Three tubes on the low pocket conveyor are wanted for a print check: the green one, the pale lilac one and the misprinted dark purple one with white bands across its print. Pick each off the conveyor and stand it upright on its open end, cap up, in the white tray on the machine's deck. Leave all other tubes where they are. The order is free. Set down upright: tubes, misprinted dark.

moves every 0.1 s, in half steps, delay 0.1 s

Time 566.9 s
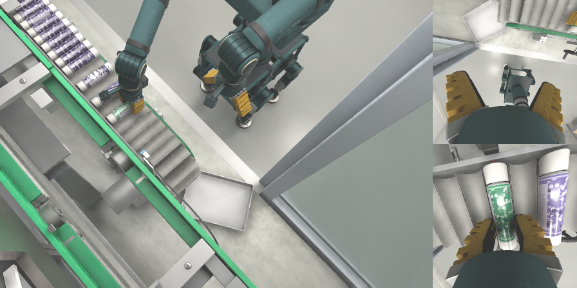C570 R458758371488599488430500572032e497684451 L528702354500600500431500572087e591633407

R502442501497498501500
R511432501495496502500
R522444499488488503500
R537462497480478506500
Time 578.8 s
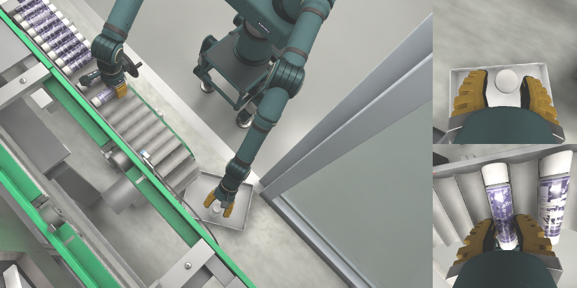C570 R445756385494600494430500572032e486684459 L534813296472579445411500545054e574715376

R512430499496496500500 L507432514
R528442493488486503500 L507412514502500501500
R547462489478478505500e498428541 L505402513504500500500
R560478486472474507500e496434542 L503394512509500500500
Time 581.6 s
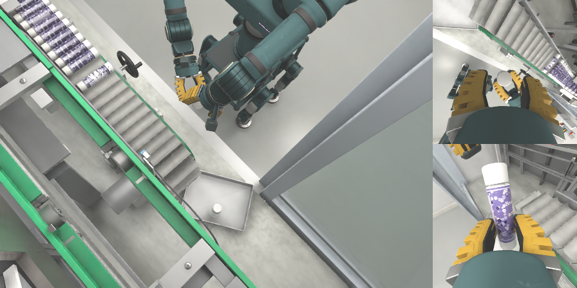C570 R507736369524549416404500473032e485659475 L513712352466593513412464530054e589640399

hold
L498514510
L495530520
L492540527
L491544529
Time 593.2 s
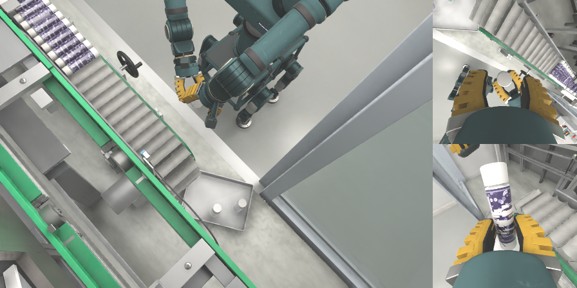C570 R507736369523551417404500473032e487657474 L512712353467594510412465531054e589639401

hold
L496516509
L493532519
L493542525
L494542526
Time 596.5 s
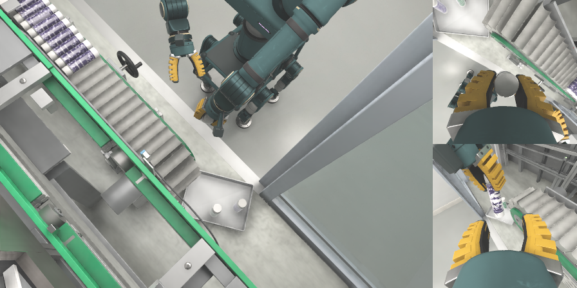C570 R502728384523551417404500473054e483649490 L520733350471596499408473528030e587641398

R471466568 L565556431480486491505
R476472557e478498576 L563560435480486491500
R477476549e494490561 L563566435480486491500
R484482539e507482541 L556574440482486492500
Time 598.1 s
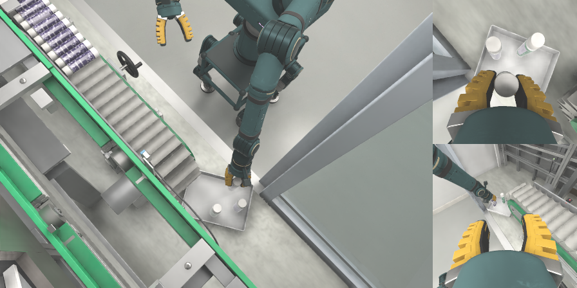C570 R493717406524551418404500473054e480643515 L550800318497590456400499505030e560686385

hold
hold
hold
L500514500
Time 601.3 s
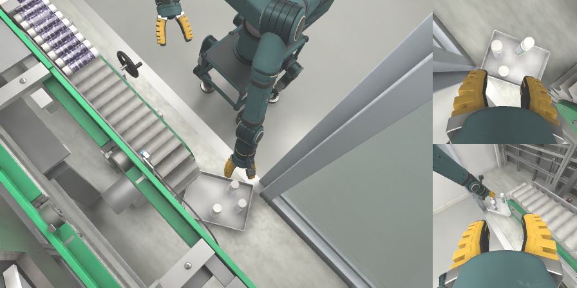C570 R493717406524551418404500473054e480643515 L551785323498589454400500504055e559672391

hold
hold
hold
hold
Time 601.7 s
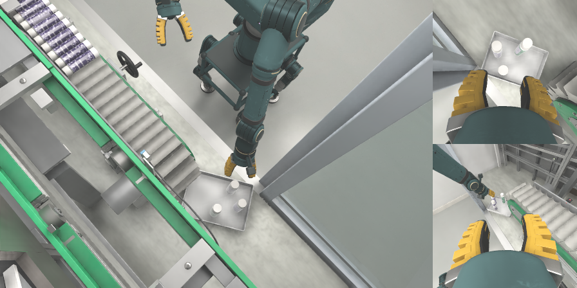C570 R493717406524551418404500473054e480643515 L550783323498589454400500504055e560669392

hold
hold
hold
hold
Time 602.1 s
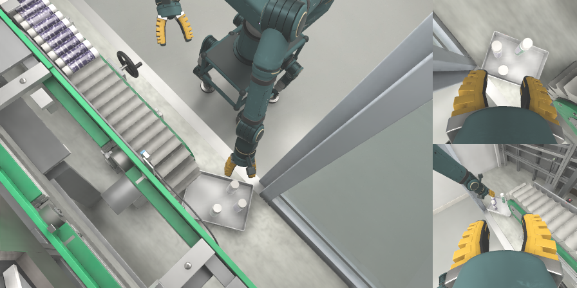C570 R493717406524551418404500473054e480643515 L550783323498589454400500504055e560669392

done
